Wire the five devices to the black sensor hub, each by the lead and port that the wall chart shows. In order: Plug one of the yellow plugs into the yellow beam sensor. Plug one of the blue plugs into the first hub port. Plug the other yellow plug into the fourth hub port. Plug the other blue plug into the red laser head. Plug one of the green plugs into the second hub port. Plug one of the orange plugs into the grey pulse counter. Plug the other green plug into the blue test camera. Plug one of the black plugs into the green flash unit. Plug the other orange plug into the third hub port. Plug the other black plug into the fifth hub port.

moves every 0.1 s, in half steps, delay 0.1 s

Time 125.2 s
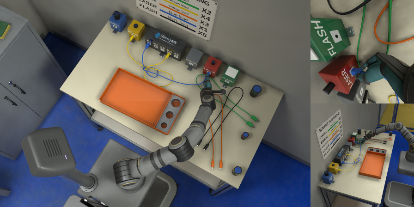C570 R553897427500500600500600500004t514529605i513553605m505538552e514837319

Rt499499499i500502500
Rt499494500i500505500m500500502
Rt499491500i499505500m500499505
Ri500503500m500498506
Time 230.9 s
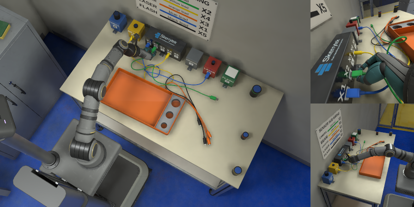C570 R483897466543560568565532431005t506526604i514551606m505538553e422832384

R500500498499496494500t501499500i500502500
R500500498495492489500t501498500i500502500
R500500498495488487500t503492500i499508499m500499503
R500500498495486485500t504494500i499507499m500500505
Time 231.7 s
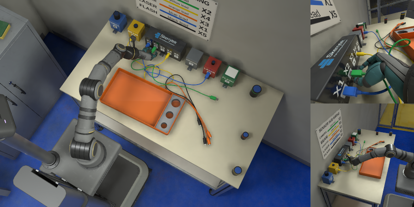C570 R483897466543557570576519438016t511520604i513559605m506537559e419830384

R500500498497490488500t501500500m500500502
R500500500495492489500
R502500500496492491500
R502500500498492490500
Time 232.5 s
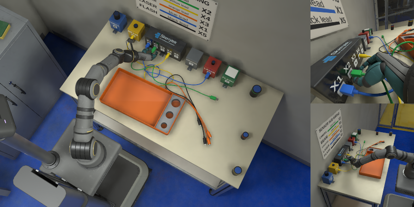C570 R483897466543554572583507445016t512520604i513559605m506537562e415830384

R502500498496492491500
R502500498496492491500
hold
hold
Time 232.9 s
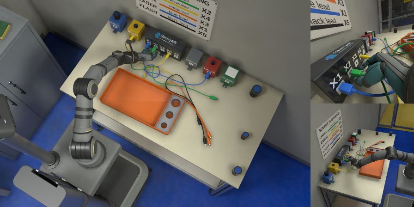C570 R483897466542553573586500450016t512520604i513559605m506537562e412830385

hold
hold
Rm500500501
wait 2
R500500500
R500500502t500502500i500497500
Rt500504500i500495500
Ri500495500
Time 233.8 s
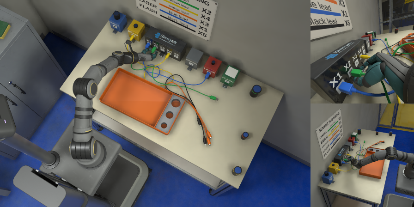C570 R482897466542553573587500450014t512521604i513557605m506537563e412831385

Rt500504500i500494500
Rt500503500i500494500
Rt500503501i501494500
Rt500503500i500499499
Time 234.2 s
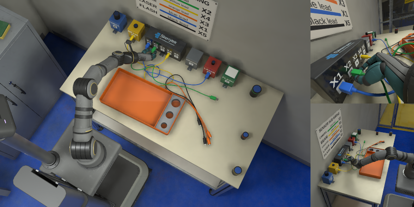C570 R482897466542553573587500450007t513525604i513552606m506537563e412831385

Rt500505499i501492498
Rt502518494i504480492m500500497
Rt503529487i506469484
Rt504532483i507467480
Rt504533483i507467480m500500497
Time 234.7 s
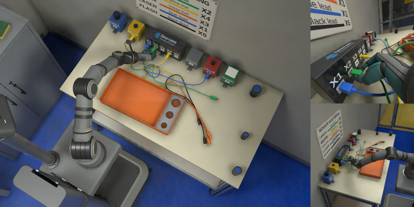C570 R483897466542553573587500450004t513526604i513549605m506537561e412831385

hold
Rm500500497
Ri507466480m500500497
hold
hold
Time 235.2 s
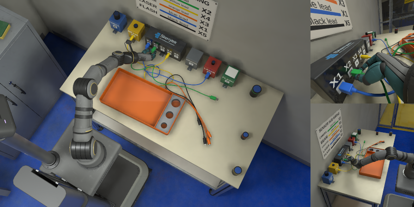C570 R483897466542553573586500450003t513527604i513549606m506537556e412831385

Rm500500498
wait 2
R504500507m500501498
R509502512
R509502514
hold
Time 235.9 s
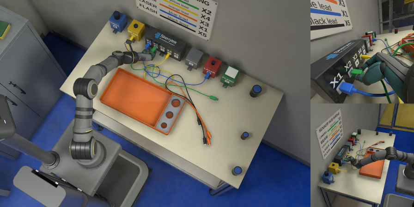C570 R483897466543553573586500450004t512528604i513549606m506538553e412831385

hold
hold
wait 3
R505502513
R506500517t508531484i508465479
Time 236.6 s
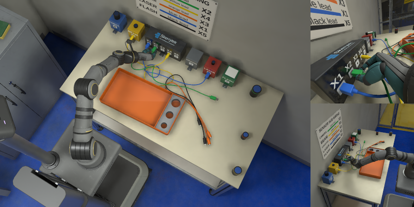C570 R483897467543553573586500449003t510528604i513550606m506538553e413832385

R507502521
R507502523t507531484
hold
hold
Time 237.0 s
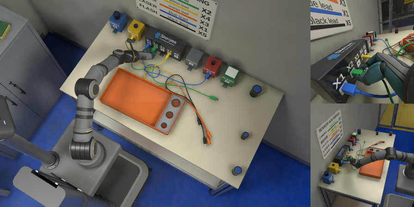C570 R483897468543553573586500449003t511528604i513550606m506538553e414833386

hold
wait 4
R501502504t507534481i509462475
R499500494t507535480
R499500494i509461474
